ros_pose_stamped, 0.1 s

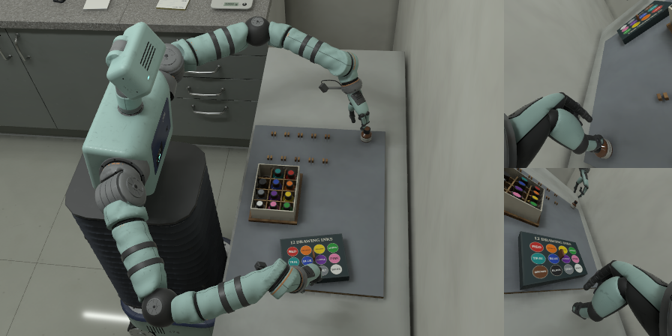R 550 -336 118, 0 0 -100, 71 71 0, 15, tips 13 20 104, 13 59 105, 6 36 62. L 656 242 109, 0 0 -100, -68 73 0, 16, tips 13 -19 104, 13 -59 106, 6 -36 62. Base. Camera 623 -1014 1482, -16 60 -78, 99 15 -9
right_pose: {position: {x: 0.5495, y: -0.3357, z: 0.1181}, orientation: {x: -0.382, y: -0.924, z: -0.001, w: 0.001}}
right_gripper: {position: 0.0152}
right_thumb: {thumb_x: 0.0127, thumb_y: 0.0198, thumb_z: 0.1045}
right_index: {index_x: 0.0129, index_y: 0.0590, index_z: 0.1053}
right_middle: {middle_x: 0.0055, middle_y: 0.0361, middle_z: 0.0622}
left_pose: {position: {x: 0.6555, y: 0.2417, z: 0.1093}, orientation: {x: 0.367, y: -0.930, z: 0.001, w: 0.002}}
left_gripper: {position: 0.0158}
left_thumb: {thumb_x: 0.0128, thumb_y: -0.0194, thumb_z: 0.1042}
left_index: {index_x: 0.0126, index_y: -0.0593, index_z: 0.1056}
left_middle: {middle_x: 0.0056, middle_y: -0.0363, middle_z: 0.0622}
base: {forward: 0.0000, left: 0.0000, turn_left: 0.000}

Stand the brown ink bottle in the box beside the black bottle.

right_pose: {position: {x: 0.5495, y: -0.3360, z: 0.1179}, orientation: {x: -0.382, y: -0.924, z: -0.001, w: 0.002}}
right_gripper: {position: 0.0148}
right_thumb: {thumb_x: 0.0127, thumb_y: 0.0198, thumb_z: 0.1050}
right_index: {index_x: 0.0125, index_y: 0.0591, index_z: 0.1057}
right_middle: {middle_x: 0.0055, middle_y: 0.0362, middle_z: 0.0623}
left_pose: {position: {x: 0.6815, y: 0.2617, z: 0.1084}, orientation: {x: 0.379, y: -0.925, z: -0.001, w: -0.003}}
left_gripper: {position: 0.0161}
left_thumb: {thumb_x: 0.0125, thumb_y: -0.0185, thumb_z: 0.1050}
left_index: {index_x: 0.0126, index_y: -0.0599, index_z: 0.1056}
left_middle: {middle_x: 0.0056, middle_y: -0.0364, middle_z: 0.0624}
base: {forward: 0.0000, left: 0.0001, turn_left: 0.000}
